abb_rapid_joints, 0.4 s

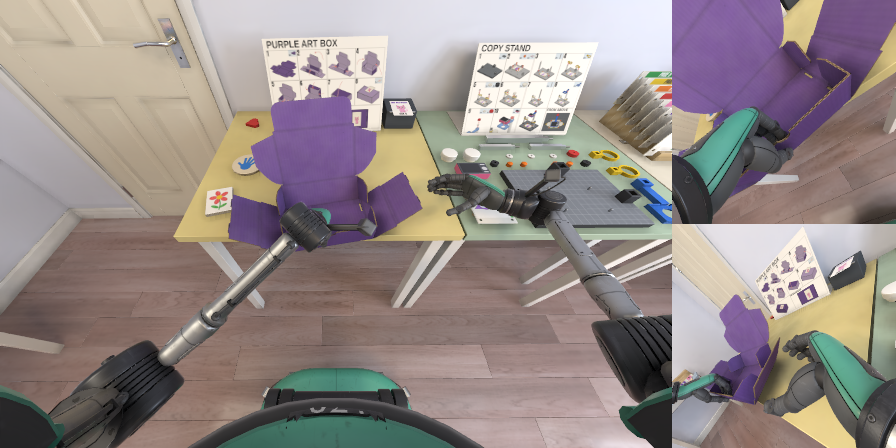R joints 34 38 -14 55 124 -75 -17, 548 -270 856, -20 95 -23, 98 22 4, 84, tips 15 -3 124, 21 97 126, 4 97 125, -13 97 122, -28 96 106. L joints 24 16 -43 114 -2 -89 46, 454 32 791, -2 -1 -100, -100 0 2, 0, tips 16 -41 123, 20 -54 124, 4 -52 125, -12 -50 120, -27 -52 109. Torso joints 235. Base. Head 0 45. Camera 137 0 1279, 61 0 -80, 0 -100 0
T_ROB_R: MoveAbsJ [34.0,38.5,-14.1,55.2,124.0,-75.0,-17.0], vmax, fine, tool0;
T_ROB_R: g_MoveTo 84.2;
T_ROB_R: Set_thumb [15.0,-2.6,124.1];
T_ROB_R: Set_index [20.8,96.6,125.7];
T_ROB_R: Set_middle [4.0,96.6,125.5];
T_ROB_R: Set_ring [-12.7,97.4,121.6];
T_ROB_R: Set_little [-27.7,96.3,106.4];
T_ROB_L: MoveAbsJ [23.7,16.5,-43.4,114.4,-2.0,-88.6,46.3], vmax, fine, tool0;
T_ROB_L: g_MoveTo 0.0;
T_ROB_L: Set_thumb [16.3,-41.2,123.2];
T_ROB_L: Set_index [20.1,-54.5,124.2];
T_ROB_L: Set_middle [3.6,-52.1,124.7];
T_ROB_L: Set_ring [-12.0,-49.9,120.4];
T_ROB_L: Set_little [-27.2,-52.4,108.7];
Set_torso [235.3];
Set_base [0.0,0.0,0.0];
Set_head [0.1,45.0];

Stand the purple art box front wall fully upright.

T_ROB_R: MoveAbsJ [34.1,38.5,-14.1,55.0,124.0,-75.1,-17.0], vmax, fine, tool0;
T_ROB_R: g_MoveTo 83.9;
T_ROB_R: Set_thumb [15.1,-2.6,124.1];
T_ROB_R: Set_middle [4.0,96.4,125.5];
T_ROB_R: Set_ring [-12.8,97.8,121.8];
T_ROB_R: Set_little [-27.9,97.5,105.9];
T_ROB_L: MoveAbsJ [34.4,11.9,-39.5,100.0,11.8,-93.7,39.4], vmax, fine, tool0;
T_ROB_L: Set_thumb [18.4,-67.5,110.0];
T_ROB_L: Set_index [20.1,-40.5,118.2];
T_ROB_L: Set_middle [4.2,-42.7,120.2];
T_ROB_L: Set_ring [-11.6,-48.2,119.7];
T_ROB_L: Set_little [-27.1,-52.3,108.7];
Set_base [0.0,-0.1,0.0];
